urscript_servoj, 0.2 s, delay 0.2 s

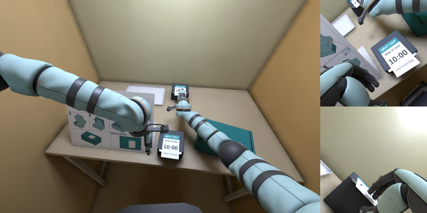R joints 51 13 -31 50 -32 -43 95, 736 -155 878, 65 -11 -75, 74 -12 66, 25, tips 13 20 105, 18 58 105, 3 57 105. L joints 107 44 -99 124 104 -72 125, 338 30 968, -47 -8 -88, -88 1 48, 27, tips 12 -20 105, 18 -59 105, 3 -60 105. Torso joints 272. Base. Head -2 40. Camera 129 -3 1401, 70 -3 -71, -3 -100 0
servoj([0.8977, 0.2286, -0.5486, 0.8674, -0.5623, -0.7454, 1.6526]) # right
rq_move(177) # right
set_thumb([0.013, 0.020, 0.105]) # right
set_index([0.018, 0.058, 0.105]) # right
set_middle([0.003, 0.057, 0.105]) # right
servoj([1.8721, 0.7757, -1.7357, 2.1684, 1.8143, -1.2651, 2.1813]) # left
rq_move(169) # left
set_thumb([0.012, -0.020, 0.105]) # left
set_index([0.018, -0.059, 0.105]) # left
set_middle([0.003, -0.060, 0.105]) # left
set_torso([0.272])
set_base([0.000, 0.000, 0.0000])
set_head([-0.0340, 0.6954])

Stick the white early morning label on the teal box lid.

servoj([0.9757, 0.2088, -0.5550, 0.7155, -0.6222, -0.6763, 1.7159]) # right
rq_move(219) # right
set_thumb([0.013, 0.027, 0.105]) # right
set_index([0.018, 0.050, 0.105]) # right
set_middle([0.003, 0.049, 0.105]) # right
servoj([1.8727, 0.7757, -1.7355, 2.1697, 1.8141, -1.2651, 2.1826]) # left
set_thumb([0.012, -0.019, 0.105]) # left
set_index([0.018, -0.059, 0.106]) # left
set_middle([0.004, -0.060, 0.105]) # left
set_base([0.000, 0.000, 0.0006])
